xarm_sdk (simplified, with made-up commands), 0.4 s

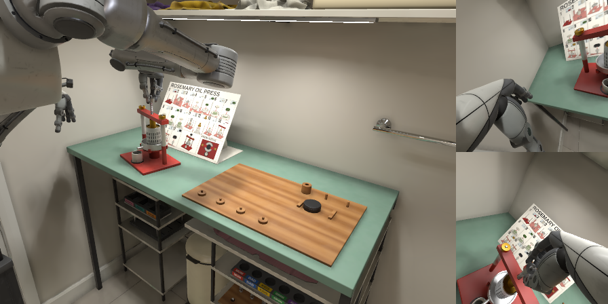R 592 30 1107, -1 1 -100, 100 8 0, 19, tips 16 33 134, 25 68 135, 7 68 135, -11 46 61. L 370 237 1032, 0 0 -100, -82 -57 0, 104, tips 9 10 133, 25 -112 135, 6 -113 135, -11 -113 131. Base. Camera -316 -718 1370, 84 38 -38, 43 -90 3
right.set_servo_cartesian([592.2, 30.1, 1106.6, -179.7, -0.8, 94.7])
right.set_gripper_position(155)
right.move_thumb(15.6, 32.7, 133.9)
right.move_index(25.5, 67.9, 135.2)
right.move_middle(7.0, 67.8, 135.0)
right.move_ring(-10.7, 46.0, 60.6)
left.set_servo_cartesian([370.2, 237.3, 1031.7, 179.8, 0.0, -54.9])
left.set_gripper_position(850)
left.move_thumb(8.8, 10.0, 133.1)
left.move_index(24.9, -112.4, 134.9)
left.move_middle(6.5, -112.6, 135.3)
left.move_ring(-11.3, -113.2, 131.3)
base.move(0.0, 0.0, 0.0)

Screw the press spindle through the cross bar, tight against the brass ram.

right.set_servo_cartesian([591.3, 31.4, 1108.9, -179.6, 0.1, 106.2])
right.set_gripper_position(172)
right.move_thumb(15.6, 31.7, 133.9)
right.move_index(25.4, 69.1, 135.3)
right.move_middle(7.1, 69.1, 135.3)
right.move_ring(-10.6, 45.3, 60.9)
left.set_servo_cartesian([370.4, 237.7, 1031.5, 179.8, -0.1, -55.0])
base.move(0.0, -0.1, 0.0)
